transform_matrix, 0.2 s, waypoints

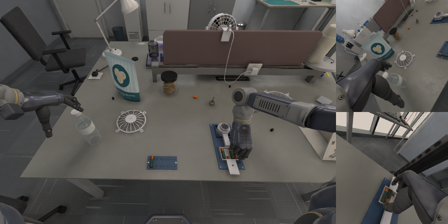R 407 -300 53, 1 0 -100, -100 2 -1, 37, tips 15 11 124, 15 82 125, 6 44 74, -10 40 66, -22 39 60. L 408 338 254, 0 0 -100, -91 42 0, 96, tips 15 12 123, 21 -106 124, 4 -106 125, -13 -107 122, -28 -104 102. Base. Head 0 48. Camera 112 0 626, 67 0 -75, 0 -100 0
right matrix: -0.024 -1.000 0.006 0.407 -1.000 0.024 -0.004 -0.300 0.004 -0.007 -1.000 0.053; gripper: 0.037; thumb: 0.015 0.011 0.124; index: 0.015 0.082 0.125; middle: 0.006 0.044 0.074; ring: -0.010 0.040 0.066; little: -0.022 0.039 0.060
left matrix: -0.421 -0.907 -0.002 0.408 -0.907 0.421 0.003 0.338 -0.002 0.003 -1.000 0.254; gripper: 0.096; thumb: 0.015 0.012 0.123; index: 0.021 -0.106 0.124; middle: 0.004 -0.106 0.125; ring: -0.013 -0.107 0.122; little: -0.028 -0.104 0.102
base: 0.000 0.000 0.000
head: 0.002 0.839

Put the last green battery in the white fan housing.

right matrix: -0.024 -1.000 0.006 0.404 -1.000 0.024 -0.004 -0.273 0.004 -0.006 -1.000 0.064; gripper: 0.042; thumb: 0.015 0.007 0.124; index: 0.015 0.086 0.125; little: -0.021 0.039 0.060
left matrix: -0.421 -0.907 -0.002 0.407 -0.907 0.421 0.002 0.338 -0.001 0.002 -1.000 0.255
